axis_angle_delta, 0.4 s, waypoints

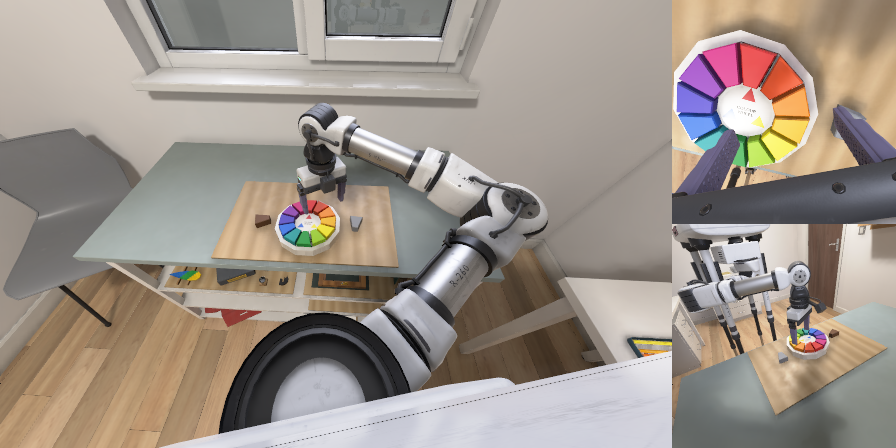R 677 -49 104, 0 1 -100, 30 -95 0, 96. Camera 245 -12 556, 61 -10 -79, -16 -99 0

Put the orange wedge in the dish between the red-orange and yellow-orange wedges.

position: -3.5 3.6 7.0; rotation: -0.17 0.10 -0.98 0.6; gripper: 11.0
